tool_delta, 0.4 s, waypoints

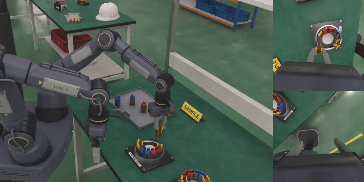R -98 714 809, 0 100 0, -5 0 -100, 110. L 140 835 1104, -1 100 1, -96 0 -28, 23. Base. Camera 980, 2 51 86, 100 -4 0

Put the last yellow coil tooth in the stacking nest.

R500499500 L523501506500500500477 B500500500
